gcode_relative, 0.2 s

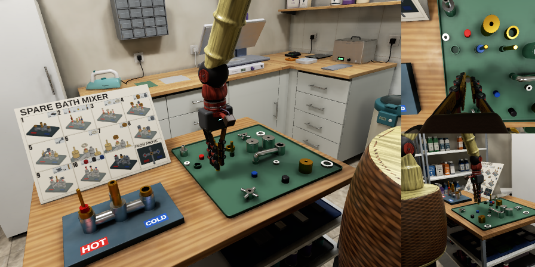R 557 139 60, 0 0 -100, -9 -100 0, 11. Base. Camera -19 533 486, 78 -46 -42, -54 -84 -7

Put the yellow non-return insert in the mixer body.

G91 G1 X5.3 Y39.1 Z14.0 A-0.5 B0.0 C0.0 S0.1
